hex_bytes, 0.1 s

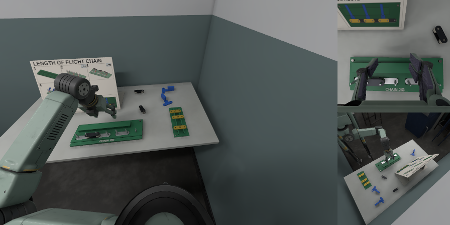R -318 438 424, -8 92 39, 99 3 13, 78. Base. Camera 529, 0 71 71, 100 0 0

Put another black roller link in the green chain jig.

8CA8C584F8168087FF5A3800800800
